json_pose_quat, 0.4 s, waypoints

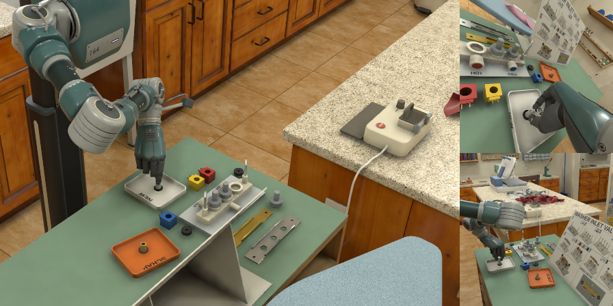R 360 -66 892, 6 -5 -100, 70 -71 7, 4, tips 15 34 124, 16 61 125, 6 45 65, -10 41 59, -22 41 53. Base. Camera 1312 -1154 2045, -45 67 -59, 81 59 5
{"arm": {"position": [0.360, -0.066, 0.892], "rotation": [0.033, 0.926, 0.377, 0.019], "gripper": 0.004, "thumb": [0.015, 0.034, 0.124], "index": [0.016, 0.061, 0.125], "middle": [0.006, 0.045, 0.065], "ring": [-0.010, 0.041, 0.059], "little": [-0.022, 0.041, 0.053]}, "base": [0.000, 0.000, 0.000]}

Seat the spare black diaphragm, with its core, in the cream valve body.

{"arm": {"position": [0.360, -0.066, 0.938], "gripper": 0.005, "thumb": [0.015, 0.033, 0.124], "index": [0.016, 0.060, 0.125], "middle": [0.007, 0.044, 0.072], "ring": [-0.010, 0.040, 0.065], "little": [-0.021, 0.040, 0.058]}}
